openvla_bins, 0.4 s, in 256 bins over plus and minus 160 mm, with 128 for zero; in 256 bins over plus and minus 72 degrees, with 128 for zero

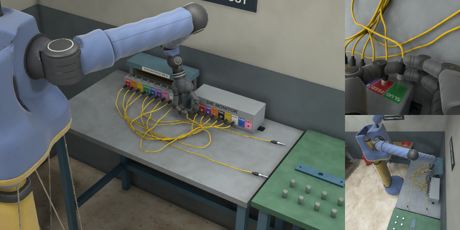R 82 -9 2539, 27 94 21, -80 10 59, 4, tips 0 -15 158, 15 10 160, -15 13 161. Base. Camera 1414, 0 -84 -55

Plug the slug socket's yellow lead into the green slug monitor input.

138 119 142 130 127 126 0 128 131 125 128 125 126 128 125 126 128 128 128
